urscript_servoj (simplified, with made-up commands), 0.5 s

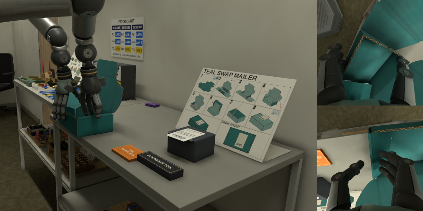R joints 102 26 -110 104 -72 0 80, 534 -110 90, 13 0 -99, 5 100 1, 36, tips 0 -24 144, 23 29 146, 0 30 146, -23 29 146. L joints 109 15 -123 107 -63 -1 24, 516 84 65, 19 8 -98, 89 41 21, 126, tips 0 76 145, 23 -74 147, 0 -74 147, -23 -72 147. Torso joints 751. Base. Camera 82 -1060 367, 61 76 -22, 78 -62 4
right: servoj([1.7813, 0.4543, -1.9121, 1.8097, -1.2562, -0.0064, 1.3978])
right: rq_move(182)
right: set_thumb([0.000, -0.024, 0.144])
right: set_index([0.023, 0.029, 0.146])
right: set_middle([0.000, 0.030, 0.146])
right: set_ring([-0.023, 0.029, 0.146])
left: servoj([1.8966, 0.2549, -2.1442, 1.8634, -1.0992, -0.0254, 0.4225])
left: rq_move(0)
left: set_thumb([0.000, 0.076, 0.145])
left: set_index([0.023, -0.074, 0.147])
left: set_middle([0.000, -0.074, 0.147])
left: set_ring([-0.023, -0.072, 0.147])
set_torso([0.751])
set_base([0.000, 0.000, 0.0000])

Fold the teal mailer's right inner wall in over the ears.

right: servoj([1.8609, 0.4639, -2.0253, 1.8007, -1.1755, 0.0883, 1.3698])
right: rq_move(174)
right: set_thumb([0.000, -0.029, 0.145])
right: set_index([0.023, 0.028, 0.146])
right: set_middle([0.000, 0.029, 0.147])
right: set_ring([-0.023, 0.028, 0.147])
left: servoj([1.8657, 0.2721, -2.1509, 1.8151, -1.0733, 0.0408, 0.3652])
left: rq_move(16)
left: set_thumb([0.000, 0.050, 0.152])
left: set_ring([-0.023, -0.071, 0.148])
set_base([0.000, 0.000, 0.0006])
